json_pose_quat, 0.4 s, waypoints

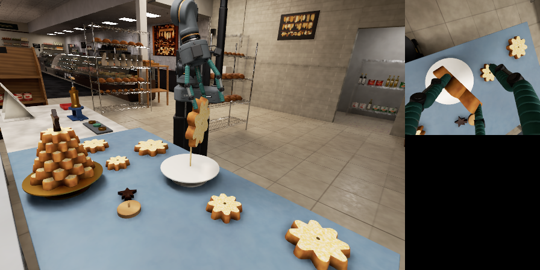R 657 95 1115, 13 32 -94, 35 87 34, 93. Camera 1381 80 1249, -94 0 -33, -2 100 6
{"arm": {"position": [0.657, 0.095, 1.115], "rotation": [0.036, 0.185, 0.967, 0.171], "gripper": 0.093}}

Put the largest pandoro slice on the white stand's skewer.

{"arm": {"position": [0.640, 0.059, 1.116], "rotation": [0.045, 0.183, 0.954, 0.235], "gripper": 0.091}}
